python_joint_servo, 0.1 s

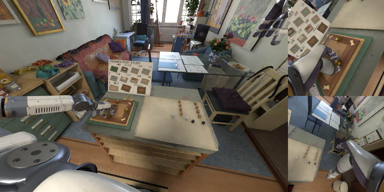R joints 125 30 -81 74 -94 98 -137, 591 -161 543, 0 0 -100, 100 0 0, 96, tips 15 -12 123, 21 106 124, 4 106 125, -13 107 122, -28 104 102. L joints 51 101 -80 121 71 -25 14, 398 430 60, -1 0 -100, -96 27 1, 17, tips 15 -31 124, 23 -62 125, 6 -62 125, -10 -42 56, -22 -42 51. Torso joints 719. Base. Head 25 41. Camera 127 35 599, 68 32 -66, 42 -91 0
right.servo_j([2.184, 0.528, -1.405, 1.291, -1.640, 1.706, -2.385])
right.gripper.move(0.096)
right.move_thumb(0.015, -0.012, 0.123)
right.move_index(0.021, 0.106, 0.124)
right.move_middle(0.004, 0.106, 0.125)
right.move_ring(-0.013, 0.107, 0.122)
right.move_little(-0.028, 0.104, 0.102)
left.servo_j([0.889, 1.763, -1.405, 2.106, 1.244, -0.445, 0.242])
left.gripper.move(0.017)
left.move_thumb(0.015, -0.031, 0.124)
left.move_index(0.023, -0.062, 0.125)
left.move_middle(0.006, -0.062, 0.125)
left.move_ring(-0.010, -0.042, 0.056)
left.move_little(-0.022, -0.042, 0.051)
torso.move(0.719)
base.move(0.000, 0.000, 0.000)
head.move(0.433, 0.720)

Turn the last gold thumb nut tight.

right.servo_j([2.185, 0.527, -1.404, 1.291, -1.639, 1.708, -2.383])
left.servo_j([0.864, 1.752, -1.368, 2.032, 1.674, -0.453, -0.334])
left.gripper.move(0.002)
left.move_thumb(0.015, -0.041, 0.121)
left.move_index(0.022, -0.055, 0.123)
left.move_middle(0.006, -0.056, 0.122)
left.move_ring(-0.011, -0.043, 0.056)
